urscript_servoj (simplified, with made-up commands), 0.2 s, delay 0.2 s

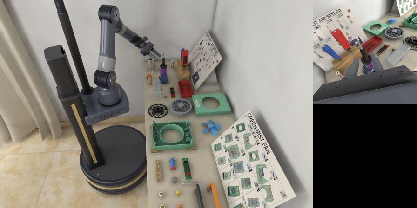R joints -42 30 102 -65 72 128, 469 109 954, 54 -67 -50, -78 -63 0, 40. Torso joints 425. Base. Camera -98 -1128 1764, 29 67 -68, 90 -43 -3
servoj([-0.7302, 0.5162, 1.7762, -1.1313, 1.2646, 2.2377])
rq_move(163)
set_torso([0.425])
set_base([0.000, 0.000, 0.0000])

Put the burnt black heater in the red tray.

servoj([-0.6708, 0.5546, 1.7801, -1.1788, 1.2083, 2.2592])
rq_move(172)
